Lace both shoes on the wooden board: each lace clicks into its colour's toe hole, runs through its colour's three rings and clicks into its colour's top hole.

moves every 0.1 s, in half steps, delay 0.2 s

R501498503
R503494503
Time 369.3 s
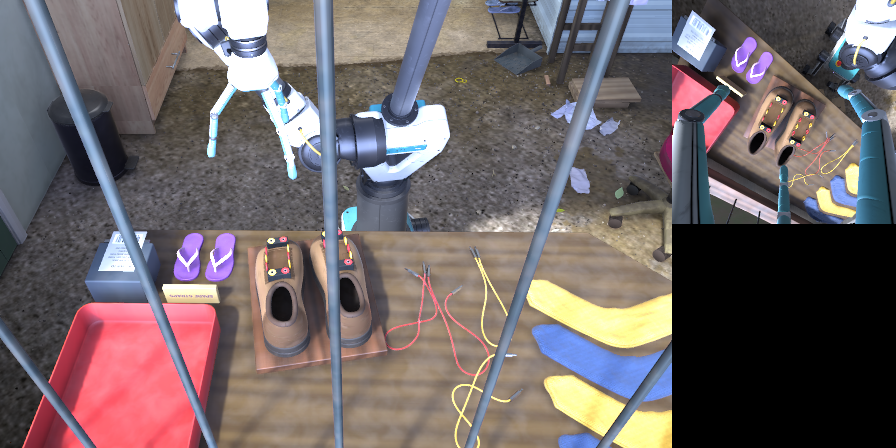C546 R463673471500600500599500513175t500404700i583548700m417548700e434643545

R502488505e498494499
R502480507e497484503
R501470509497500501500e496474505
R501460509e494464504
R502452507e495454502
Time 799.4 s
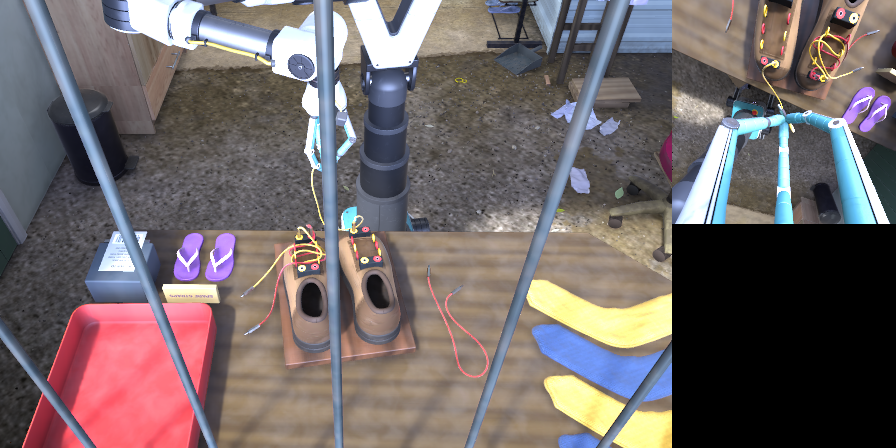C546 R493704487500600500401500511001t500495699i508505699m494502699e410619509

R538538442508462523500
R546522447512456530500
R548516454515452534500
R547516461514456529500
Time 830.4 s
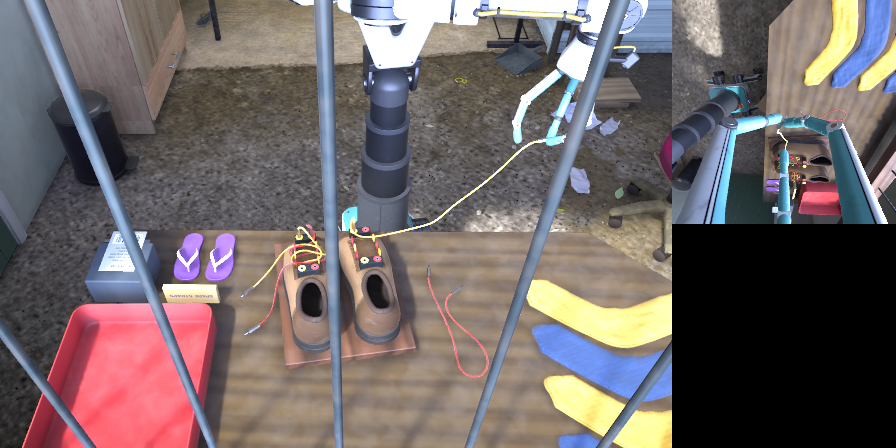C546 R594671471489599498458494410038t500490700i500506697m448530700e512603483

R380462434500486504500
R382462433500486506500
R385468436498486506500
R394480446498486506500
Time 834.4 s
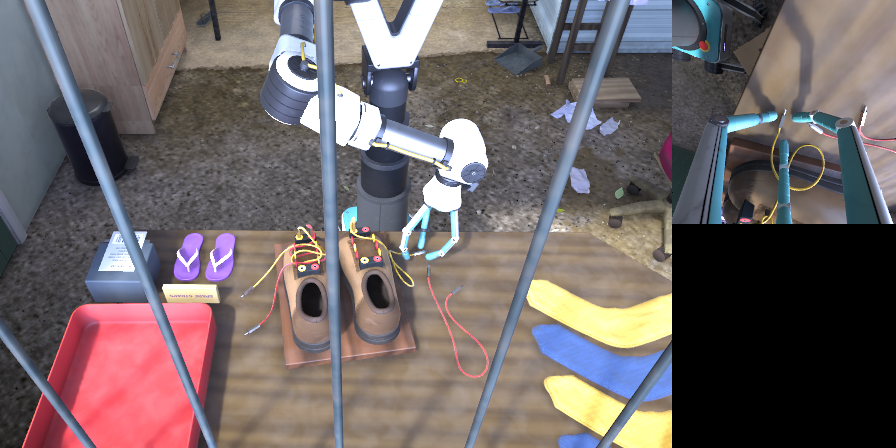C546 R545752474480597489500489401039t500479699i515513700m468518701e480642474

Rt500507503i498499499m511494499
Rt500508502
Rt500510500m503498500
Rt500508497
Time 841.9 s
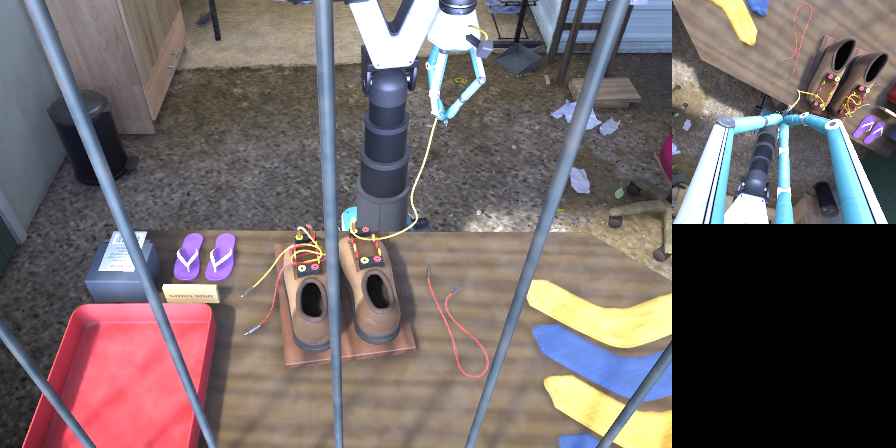C546 R550656478500600500401500517001t500491698i503503699m494504698e462589487

R532492523500524500500
hold
R507498505501504498500
hold
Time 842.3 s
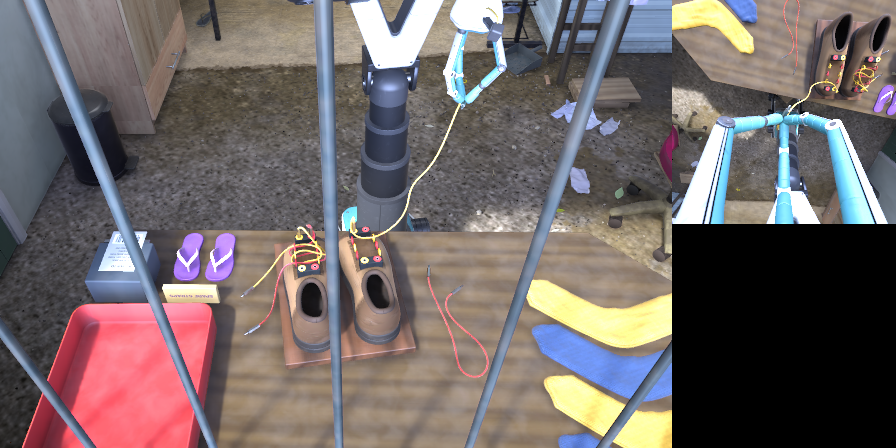C546 R557654483500600500406500535001t500491698i503503699m494504698e469586488

hold
hold
hold
hold
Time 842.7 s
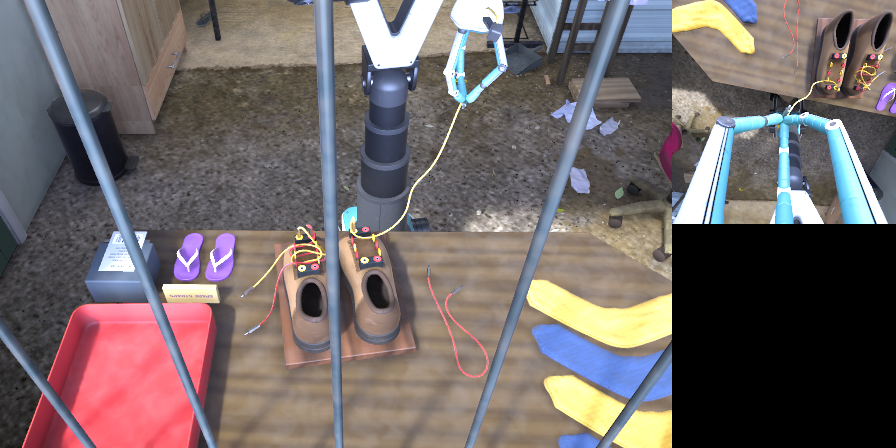C546 R557654483500600500407500535001t500491698i503503699m494504698e468586488

R501498503
hold
hold
hold
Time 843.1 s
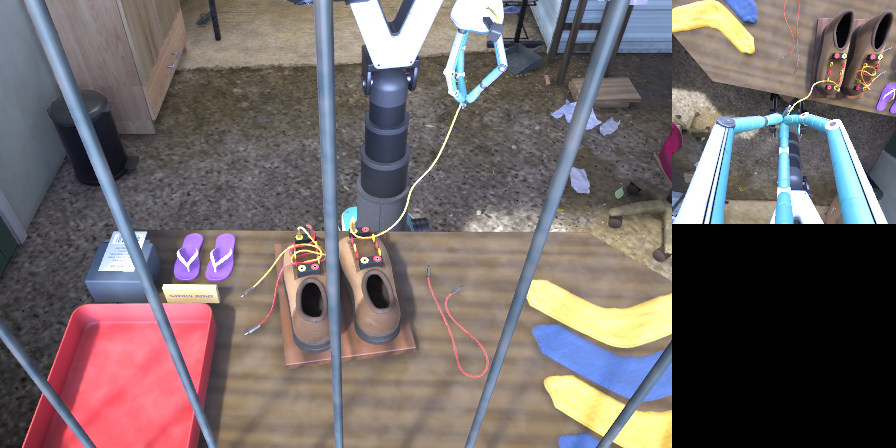C546 R557654483500600500406500535001t500491698i503503699m494504698e468586488

R496512505501504498500
R487530506500510496500e470512499
R472562506500520489500e442528499
R458590507501528486500e419544499
R448614512504536480500e402566498
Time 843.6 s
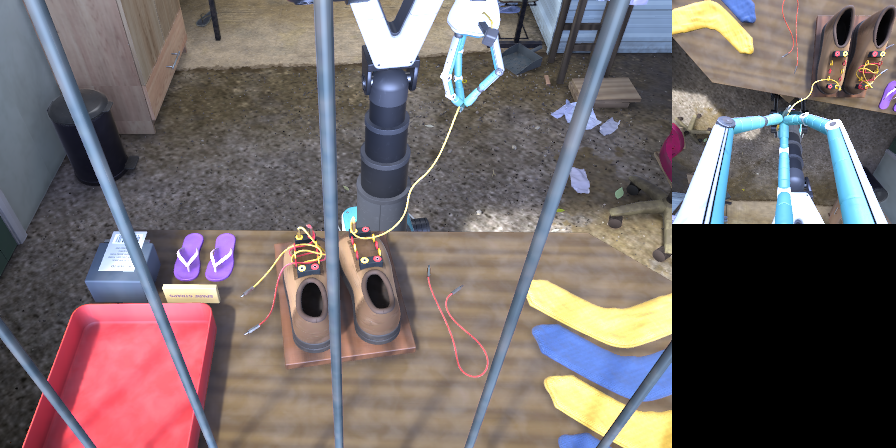C546 R555659483503600500408503540001t500491698i503503699m494504698e464588487

R444626512504538478500e393574504
R442632512507540477500e389580510
R440632511507540477500
R436624499509542478500
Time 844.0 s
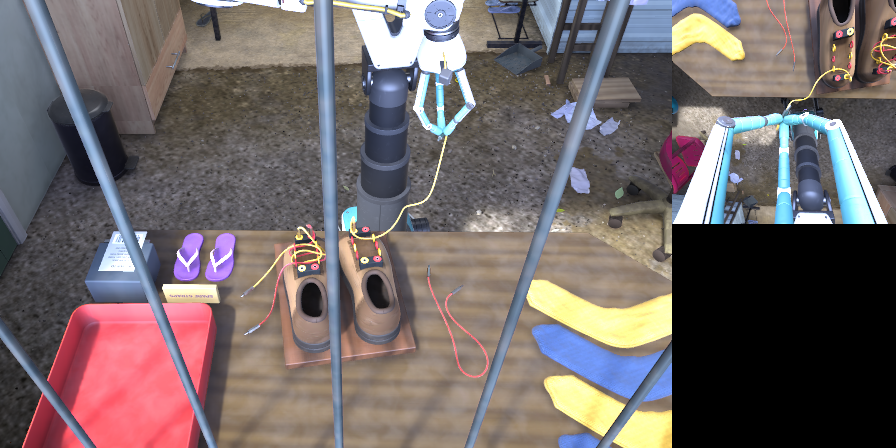C546 R547679484515599500420512559001t500491698i503503699m494504698e448599487

R432612482511542478500
R424598458511540476500
R417586438513540477500
R412576423513540477500
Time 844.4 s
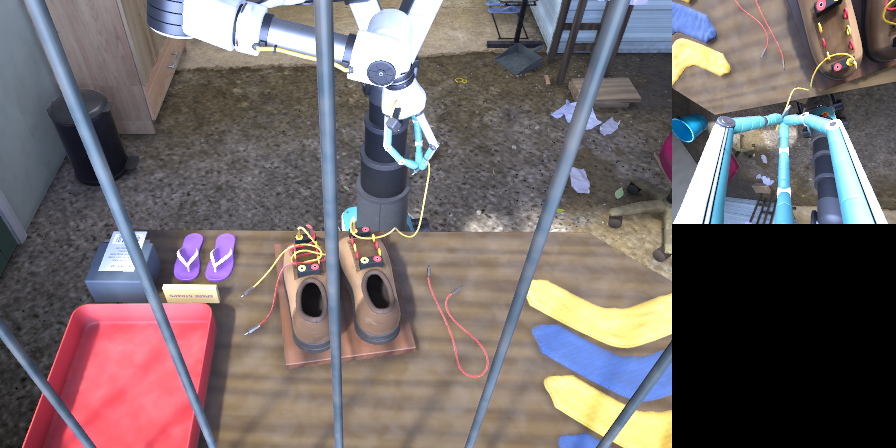C546 R536699481528596501438517577001t500491698i503503699m494504698e429614492

R411572420514538480500e414570567
R419566428511534483500
R430560438508528486500
R444550457505520491500
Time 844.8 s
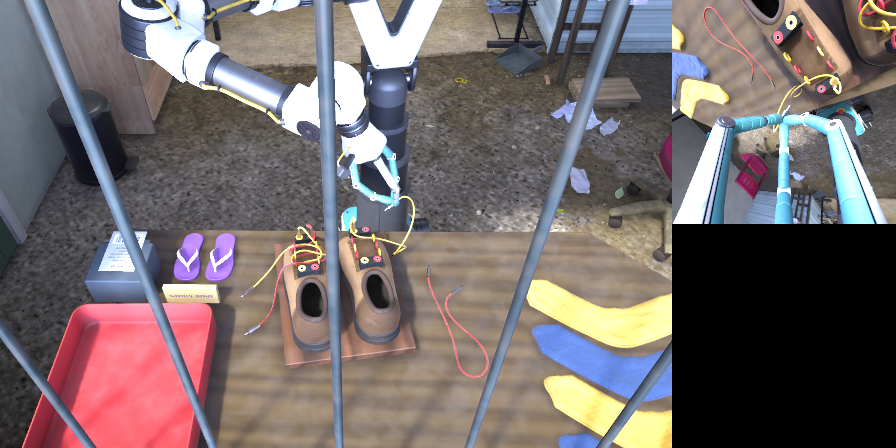C546 R522711468540591502459516590001t500491698i503503699m494504698e414626503

R456542470501514496500
R466534483500510500500
R476526489
R485516494498504499500
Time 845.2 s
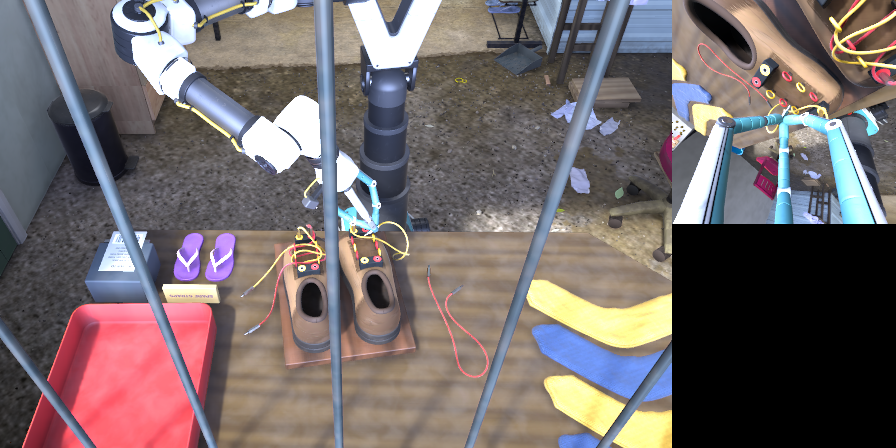C546 R514719461544590500468516594001t500491698i503503699m494504698e410631508

hold
R499500502500502500500
hold
hold
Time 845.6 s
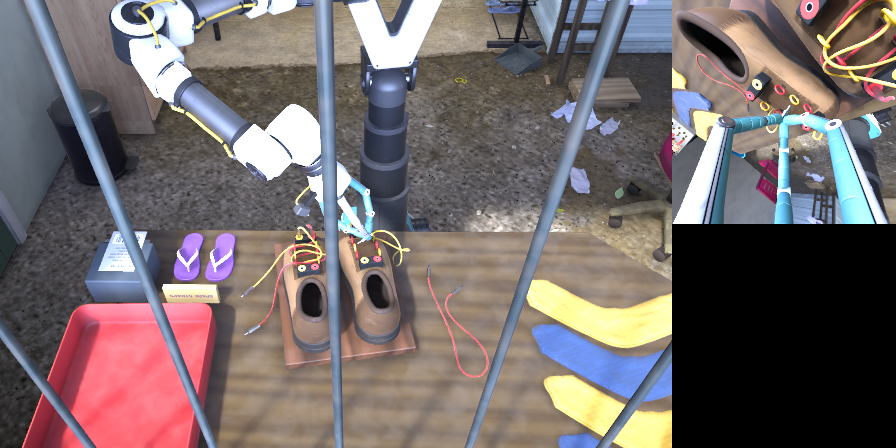C546 R512722460544590499470516594001t500491698i503503699m494504698e409632509

hold
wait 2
R505504504498500506500
R507508505496500511500
R506512502
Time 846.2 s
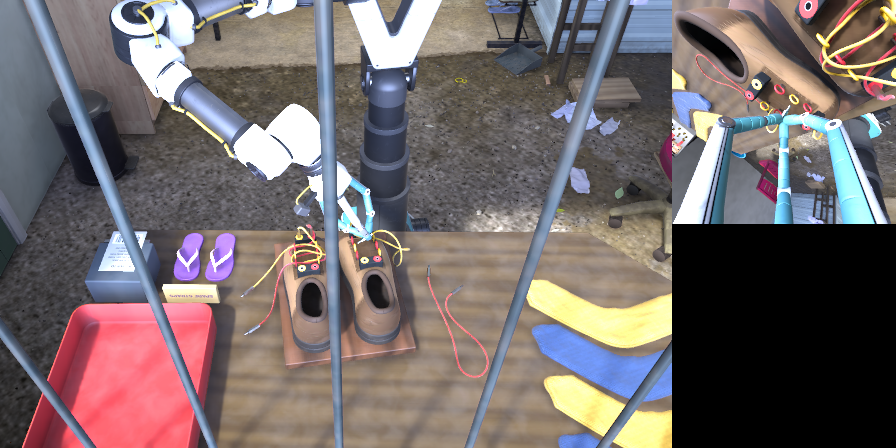C546 R512722460544590499470516594001t500491698i503503699m494504698e409632508

R500512500
R494510500
R490508498
R490506498497504501500
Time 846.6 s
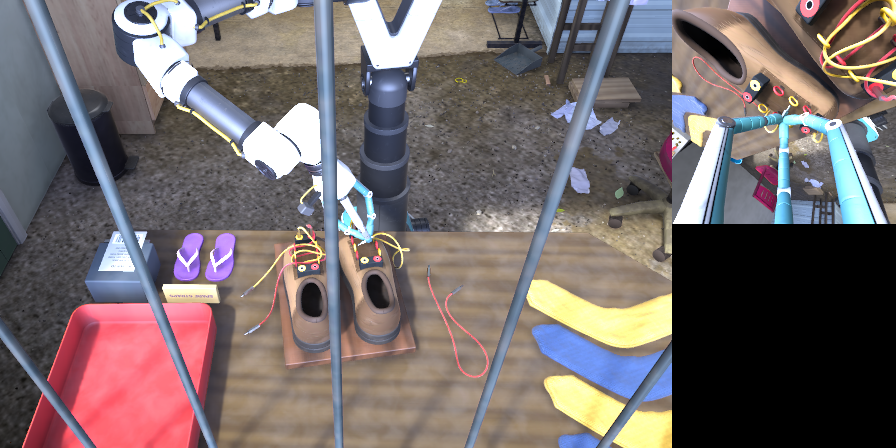C546 R512724460540592497470516594001t500491698i503503699m494504698e410632507

R493506497497512503500
R496506499498518506500
R498502499497520507500e503488497
R504498501498516512500
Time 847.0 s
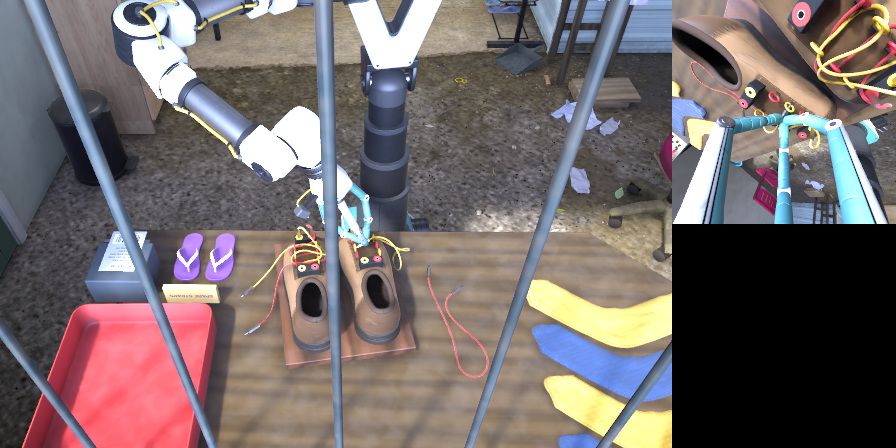C546 R510726459539592495473517595001t500491698i503503699m494504698e410632507

R506494502495512519500
R509496504494510528500
R509498504493510536500
R509502504492514544500
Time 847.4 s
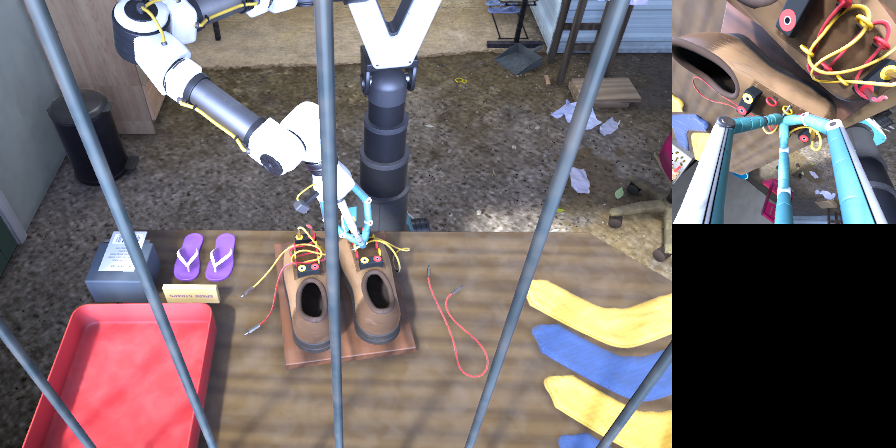C546 R509726459531595490481517597001t500491698i503503699m494504698e413628504

R508504501491516550500e596450424
R510504502490516554500e620450418
R511504500490514554500e631456422
R506502500493508540500e600474447
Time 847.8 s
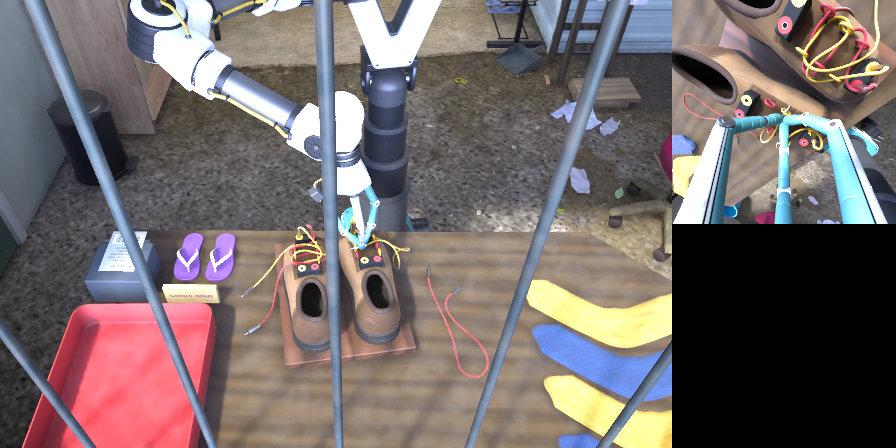C546 R509727459506598484484517597001t500491698i503504699m494504698e429620491

hold
hold
R497498501499500502500t500504499
hold
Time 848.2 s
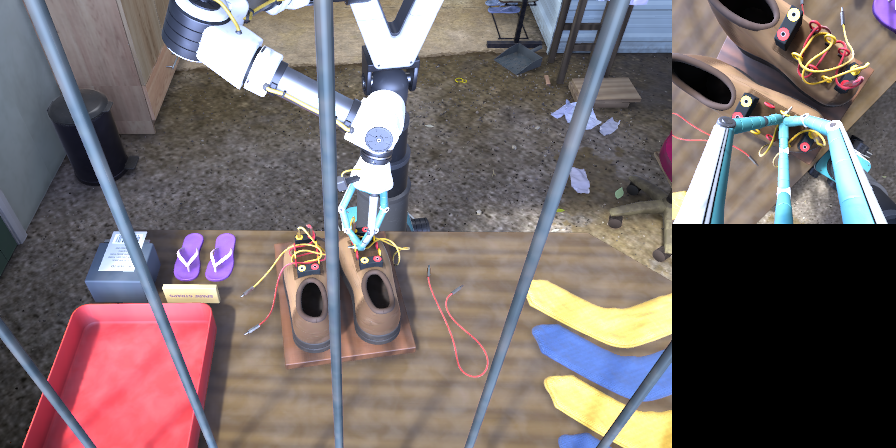C546 R509727458484597480485518597001t500492698i502505698m493504699e442616485

hold
hold
Rt500496499i500499500m500499500
R499498502500500500500t500497499i500499500m500499500
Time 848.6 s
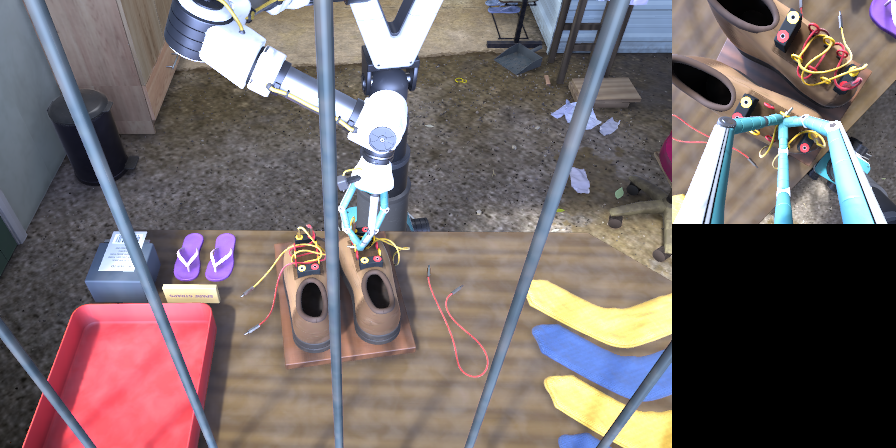C546 R509727458484597480485518597001t500492698i501505698m492503699e442616484

Rt500497499i501500500m501500500
Rt500497500i501500500
Rt500498501
hold
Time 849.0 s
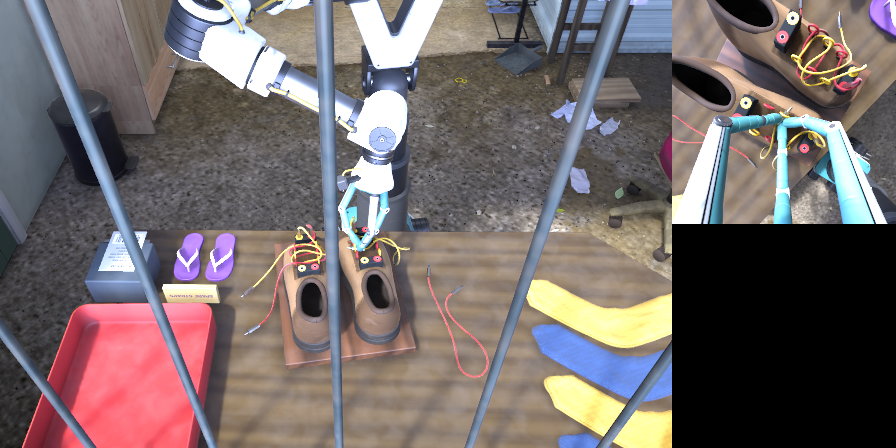C546 R508727458484597480485518597006t500487697i500505698m490503700e442616484

hold
Rt500501500
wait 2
R500492504
R500484506
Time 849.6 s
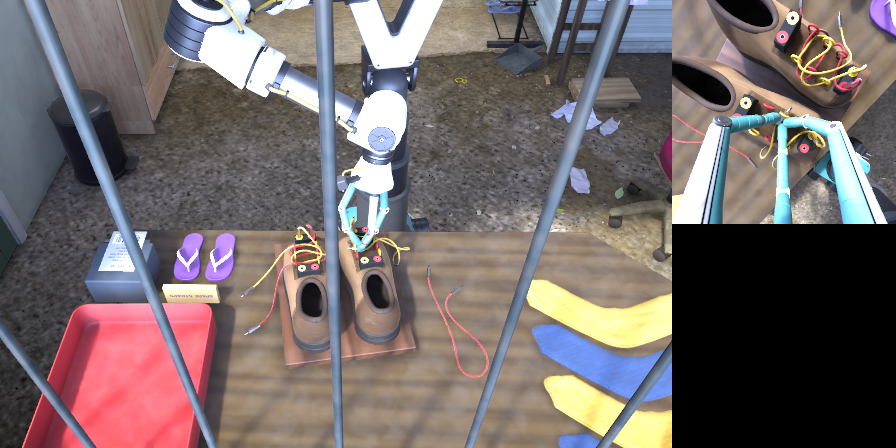C546 R509727458484597480485518597006t500488698i500505698m490503700e442616484

R497474503500506494500t500499500
R495472502501512486500t500498501
R488476498505520472500
R481486495506528462500t500498501
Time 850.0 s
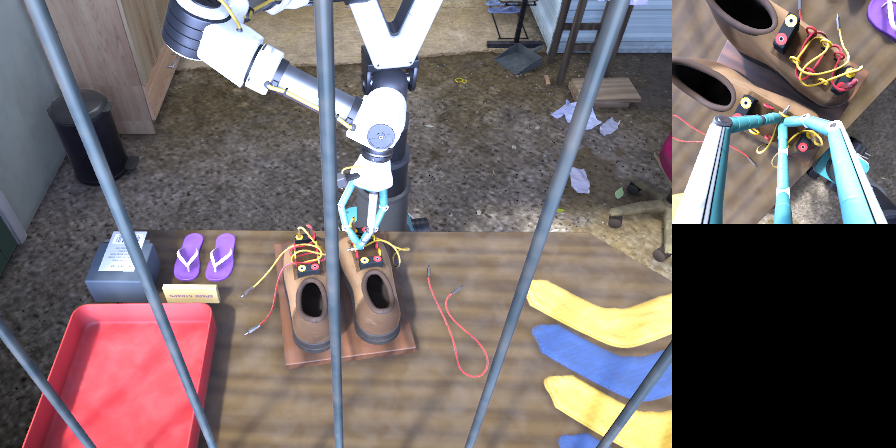C546 R508725459485597480487518598006t500487698i502505698m491503699e439615486

R476492491511534455500t500499501
R476496491512538451500
R476498491516538453500
R478498491518536453500
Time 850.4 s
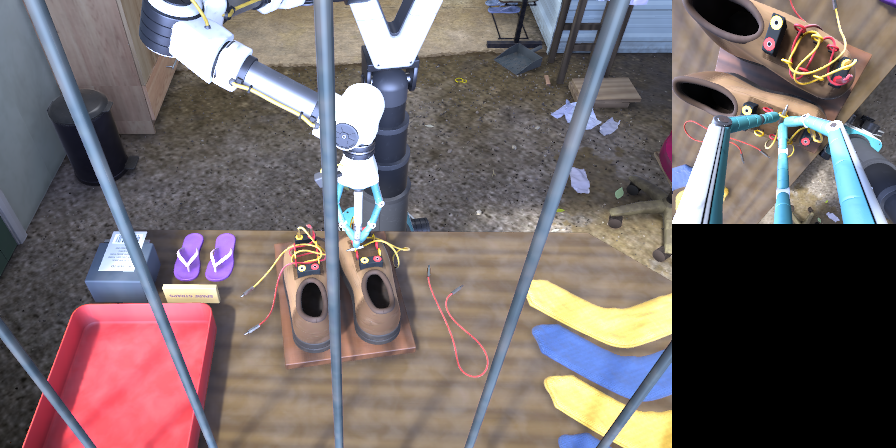C546 R506723458504599486506514599007t500485699i502505698m491503699e423621496

R478498491518534458500
R479498492517530462500
R487498495512522475500
hold
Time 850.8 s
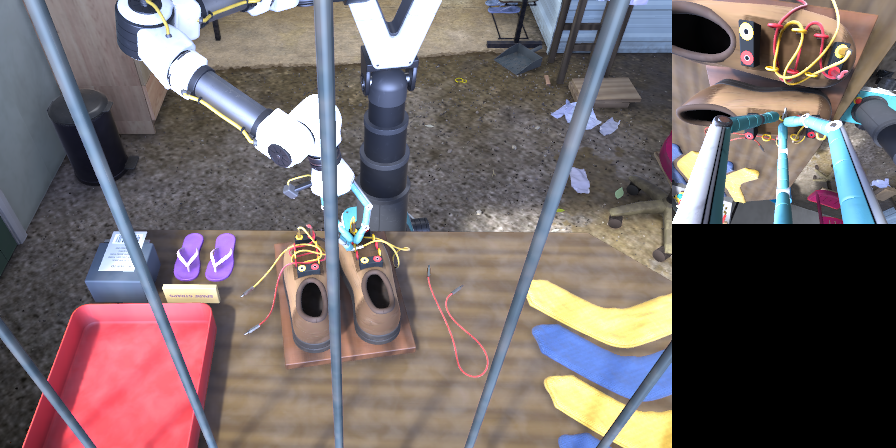C546 R504723457527596494528498596007t500485700i502505698m491503699e410629507

R500496500502504494500
hold
R501498503
hold
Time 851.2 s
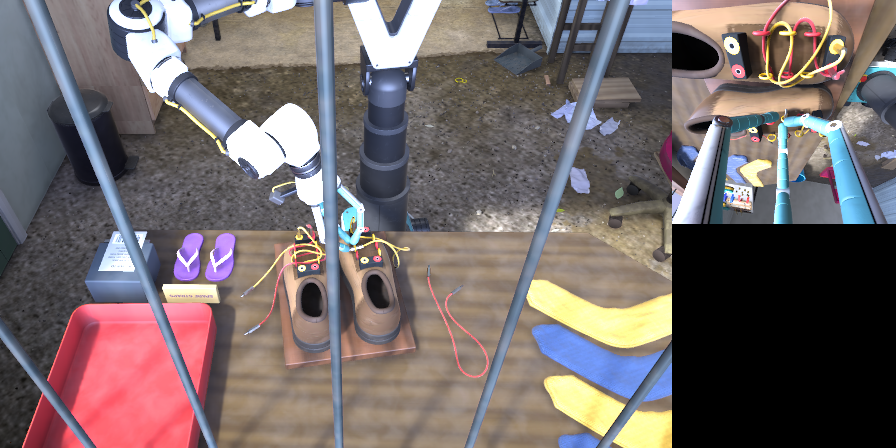C546 R503723456535594496535491593007t500485700i502505698m491503699e408630509

Ri511502501m490508500
Rm485511503
Ri509502501m484510503
Rm484510502
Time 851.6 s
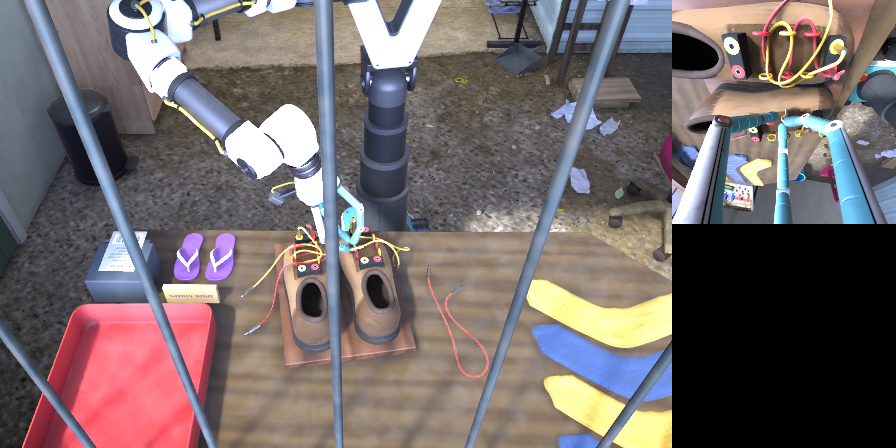C546 R503723456535593496535491593014t500485700i508506699m486507700e408631510

Rm486508500
Rm486508499
Rm486508498
Rm486508498
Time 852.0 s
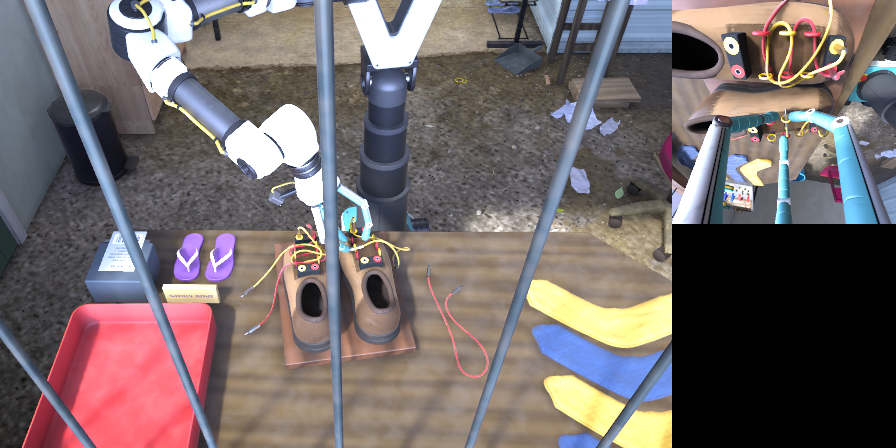C546 R503723456535593496535491593034t500485700i513507699m466520702e408631510

Rm488507498
Rm493504499
hold
hold
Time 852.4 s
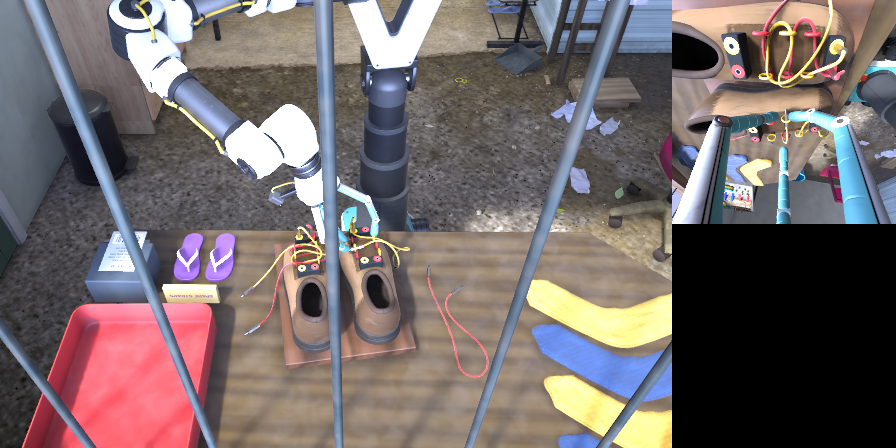C546 R503723456535593496535491593046t500485700i513507699m449529700e408631510

R503506503500496494500
R501514503501492487500
R501524503503490482500
R501528503503490482500
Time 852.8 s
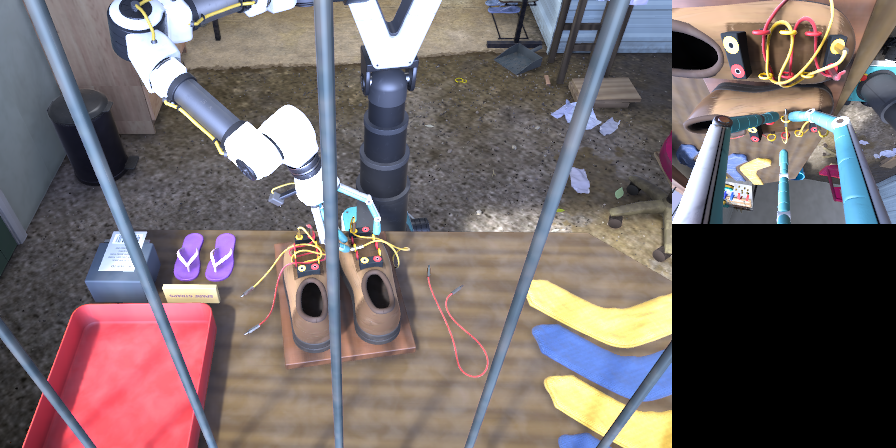C546 R503724456538592497533490594047t500485700i513507699m448530700e407632510

R503526503501494486500
R506520502
hold
hold
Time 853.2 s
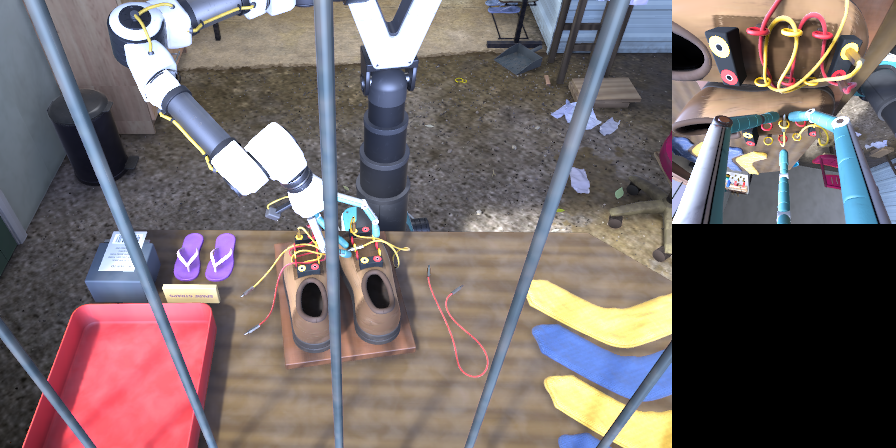C546 R503728456546589500527486595047t500485700i513507699m448530700e406636512

hold
hold
Rt500509500i493496500
Rt500510501
Rt500510500
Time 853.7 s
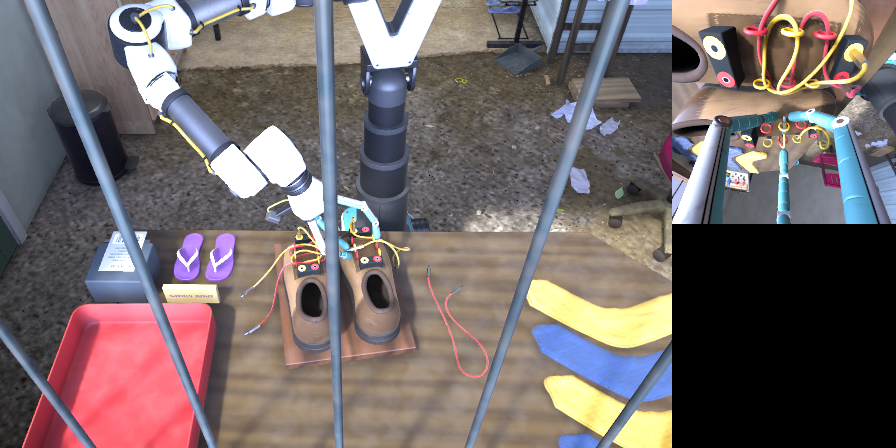C546 R504729456546589500527486595045t500487700i511507699m448530700e406636512

Rt500502500
Rt500498499
Rt500496499
hold
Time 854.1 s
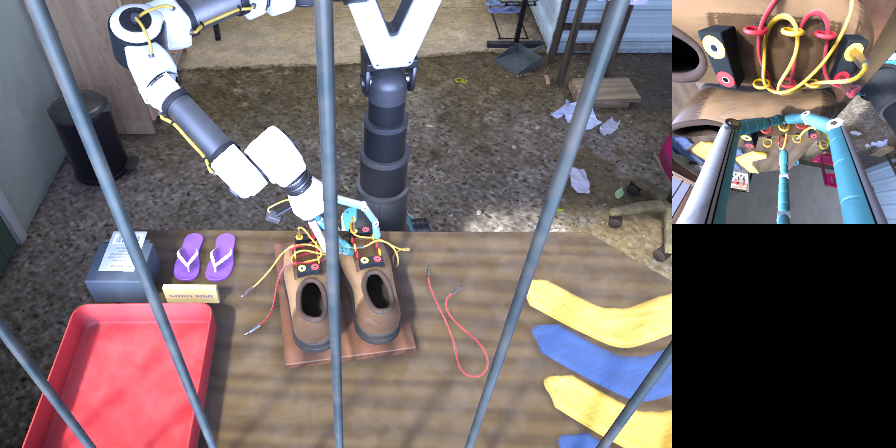C546 R504729456546589500527486595036t500494700i506504699m448530700e406636512

R501498503t500499500
hold
hold
hold
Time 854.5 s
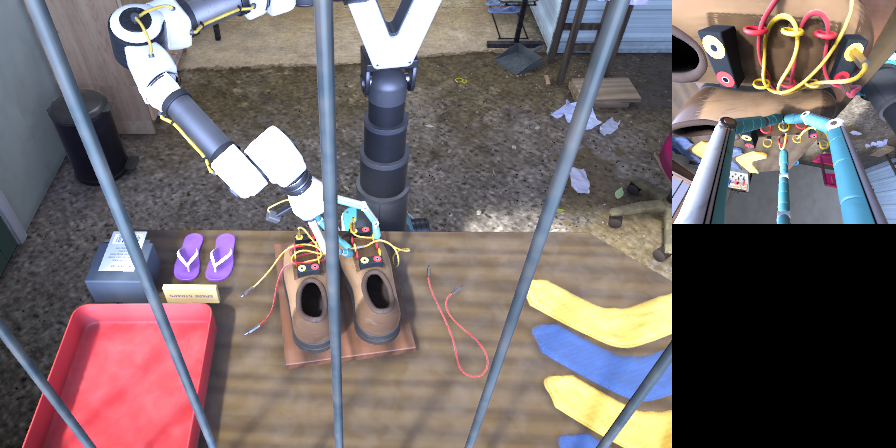C546 R504729456546589500527486595038t500492699i506504699m448530700e406636512

hold
R499498502498502506500e501490498
R496498500498506510500
hold
